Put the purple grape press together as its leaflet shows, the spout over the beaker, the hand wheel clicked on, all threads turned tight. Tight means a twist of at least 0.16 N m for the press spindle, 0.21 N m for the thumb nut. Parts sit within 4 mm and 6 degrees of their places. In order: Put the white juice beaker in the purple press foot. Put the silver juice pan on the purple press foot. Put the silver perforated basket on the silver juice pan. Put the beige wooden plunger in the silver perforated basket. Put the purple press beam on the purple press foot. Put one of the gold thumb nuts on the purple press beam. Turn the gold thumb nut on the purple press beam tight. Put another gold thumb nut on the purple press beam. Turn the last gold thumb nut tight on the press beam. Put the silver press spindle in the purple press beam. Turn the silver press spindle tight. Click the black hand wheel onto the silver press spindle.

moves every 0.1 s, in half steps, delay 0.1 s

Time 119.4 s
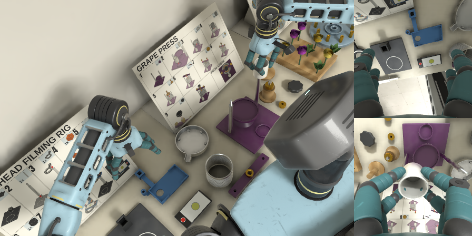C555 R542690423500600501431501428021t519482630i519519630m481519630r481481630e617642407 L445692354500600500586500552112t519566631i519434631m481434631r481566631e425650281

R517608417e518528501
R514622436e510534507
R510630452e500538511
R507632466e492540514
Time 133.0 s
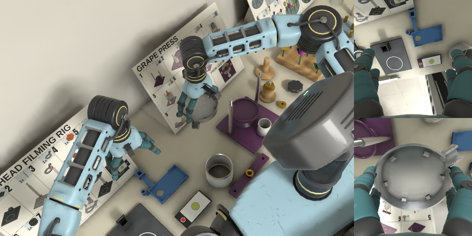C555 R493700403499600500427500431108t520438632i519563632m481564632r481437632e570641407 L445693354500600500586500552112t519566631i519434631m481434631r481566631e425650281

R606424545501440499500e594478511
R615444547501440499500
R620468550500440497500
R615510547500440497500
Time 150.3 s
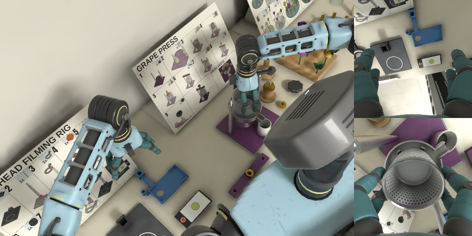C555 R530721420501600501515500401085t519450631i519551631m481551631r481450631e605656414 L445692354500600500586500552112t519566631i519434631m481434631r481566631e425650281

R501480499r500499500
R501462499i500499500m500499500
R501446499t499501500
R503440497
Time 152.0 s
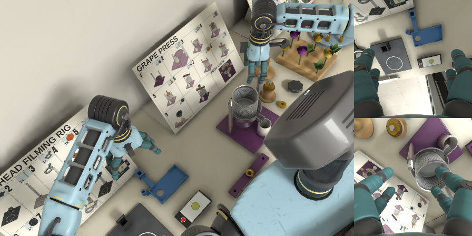C555 R539701435493600500498500400058t518465631i519539632m481537631r481463631e615653411 L445692354500600500586500552112t519566631i519434631m481434631r481566631e425650281

R573456612503538511500t500505500i500489500m500495500r500505500e525494488
R574474614505540513500t500503500i500494500m500495500r500505500e520496491
R573496612505540513500i500497499m500497499r500503499
R567534601507540512500t500507499i500491498m500489498r500511498
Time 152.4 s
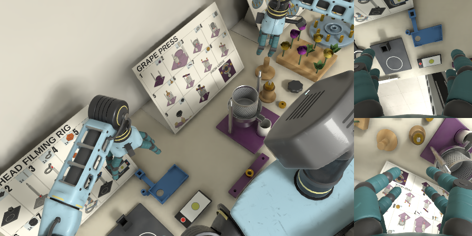C555 R550694454486599503476499403037t518474631i519527632m481528631r481472631e620652409 L445692354500600500586500552112t519566631i519434631m481434631r481566631e425650281

R556572586507540512500t501500500i500498500m500499500r500501500
R542602561509538511500t500499500
R528612537509536511500
R516600518509530508500i500502500
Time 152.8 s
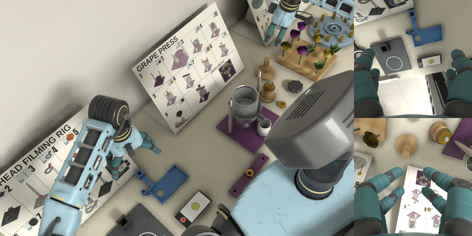C555 R560703469480598509454499411031t519476631i519523631m481523631r481477631e623656408 L446692354500600500586500552112t519566631i519434631m481434631r481566631e425650281

R506576505507522507500
R503546500
R500522497501506501500
hold
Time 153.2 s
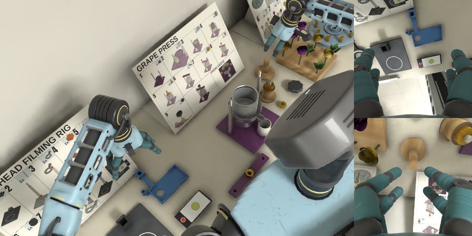C555 R562717472478596516442500418033t518475631i519525631m481525631r481475631e626661407 L446692354500600500586500552112t519566631i519434631m481434631r481566631e425650281

hold
hold
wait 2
R481506512
R463518525501500501500
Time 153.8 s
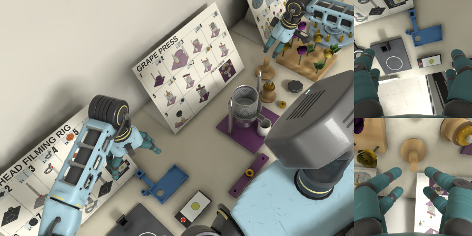C555 R562718472478596516441500419034t518475631i519525631m481525631r481475631e626661407 L446692354500600500586500552112t519566631i519434631m481434631r481566631e425650281

R457544528
R464568524
R478574512
R490564505
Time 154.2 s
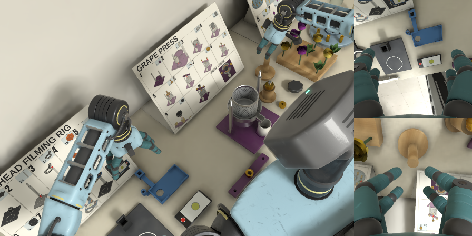C555 R556724476478596516441500419034t518475631i519525631m481525631r481475631e619663410 L445692354500600500586500552112t519566631i519434631m481434631r481566631e425650281

R499542499
hold
hold
hold
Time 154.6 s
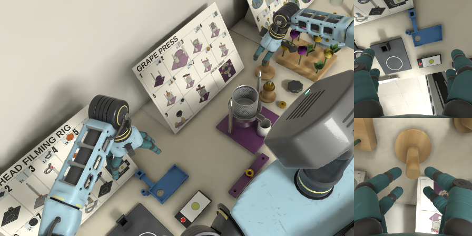C555 R554733477478596516441500419034t518475631i519525631m481525631r481475631e617666411 L446692354500600500586500552112t519566631i519434631m481434631r481566631e425650281

hold
Rt500505500i500495500m500495500r500505500
hold
Rt500505500i500495500m500495500r500505500
Rt500505500i500495500m500495500r500505500
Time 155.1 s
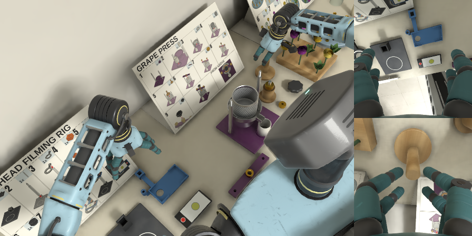C555 R554733477477596516441500419027t518479631i519522631m481522631r481478631e617666411 L446692354500600500586500552112t519566631i519434631m481434631r481566631e425650281

Rt500505500i500495500m500495500r500505500
Rt500505500i500495500m500495500r500505500
Rt500499500i500499500m500495500r500505500
Rm500495500r500505500
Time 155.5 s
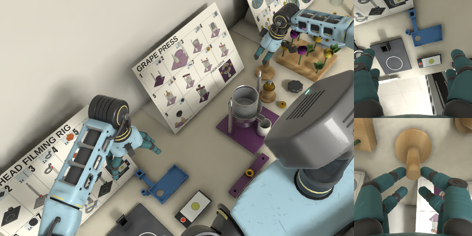C555 R554733477478596516441500419019t518483631i519518631m481516631r481484631e617666411 L446692354500600500586500552112t519566631i519434631m481434631r481566631e425650281

Ri500500499m500495500r500505500
Rm500495500r500505500
Rm500495500r500505500
Rm500495500r500505500
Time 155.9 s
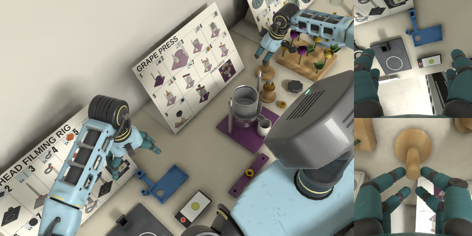C555 R554733477478596516441500419021t518482631i519519631m481511631r481489631e617666411 L446692354500600500586500552112t519566631i519434631m481434631r481566631e425650281

Rm500495500r500505500
Rt500505499i500494499m500495498r500505498
Rt500512496i500484494m500486492r500514492
Rt500517493i500475489m500478486r500522486
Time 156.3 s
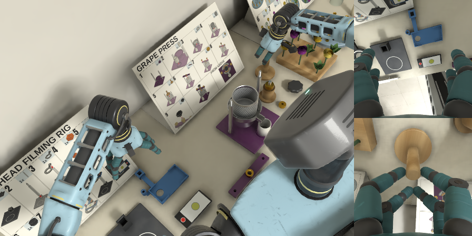C555 R554733477478596516441500419018t518483631i519518631m481506631r481494631e617666411 L446692354500600500586500552112t519566631i519434631m481434631r481566631e425650281

R500494497t500517493i500474488m500477486r500523486
R500472497500502500500
R500444497e501476499
R500408494
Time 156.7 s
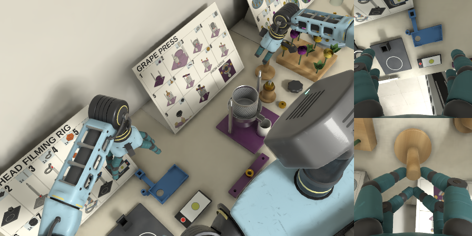C555 R554732477478596516441500419016t518485630i519517631m481505630r481495630e617666411 L446692354500600500586500552112t519566631i519434631m481434631r481566631e425650281

R497384489500504500500
R492368482
R489364476500504500500
R483364465500504500500
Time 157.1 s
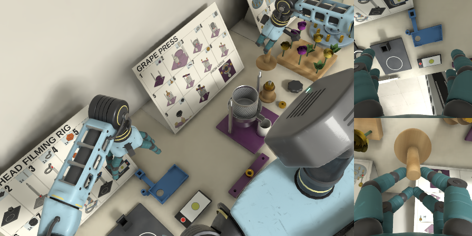C555 R554715476478596517439500420016t518485630i519517631m481505630r481495630e619660410 L446692354500600500586500552112t519566631i519434631m481434631r481566631e425649281

R479368455499504499500
R471374443499506499500e493454493
R465384429
R458398414499504499500
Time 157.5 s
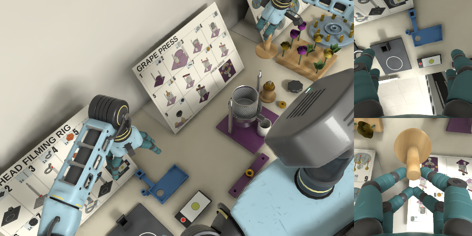C555 R551693470478596518437500422016t518485630i519517631m481505630r481495630e619653409 L446692354500600500586500552112t519566631i519434631m481434631r481566631e425649281

R452412402499504499500
R446430391499504499500
R441444384499504499500
R440464377497504500500
